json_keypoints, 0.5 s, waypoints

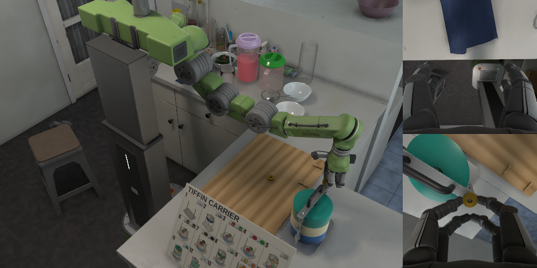R 139 -796 206, 0 0 -100, 83 56 0, 22, tips 18 -18 146, 18 20 147, -18 6 142, -18 -6 142. L 459 263 151, 0 0 -100, 0 -100 0, 126, tips 18 74 147, 18 -74 147, -18 -74 147, -18 74 147. Base. Camera -818 -1088 1253, 54 52 -66, 66 -75 -5
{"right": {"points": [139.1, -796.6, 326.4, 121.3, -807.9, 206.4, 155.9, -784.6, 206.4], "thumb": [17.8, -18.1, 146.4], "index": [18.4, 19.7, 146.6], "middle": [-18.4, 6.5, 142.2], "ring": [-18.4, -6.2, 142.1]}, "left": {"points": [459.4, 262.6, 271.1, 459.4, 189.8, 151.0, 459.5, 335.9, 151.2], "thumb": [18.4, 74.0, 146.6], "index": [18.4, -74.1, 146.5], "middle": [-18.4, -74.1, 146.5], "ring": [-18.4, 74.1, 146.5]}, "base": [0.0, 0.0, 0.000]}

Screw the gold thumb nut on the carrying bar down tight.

{"right": {"points": [136.2, -796.9, 326.3, 123.9, -803.4, 206.3, 148.5, -791.2, 206.3], "thumb": [17.8, -15.0, 145.4], "index": [18.4, 14.8, 145.7], "middle": [-18.4, 5.5, 142.2], "ring": [-18.4, -5.2, 142.1]}, "left": {"points": [459.2, 262.7, 271.2, 459.2, 189.9, 151.1, 459.3, 336.0, 151.3]}, "base": [0.0, 0.1, 0.000]}
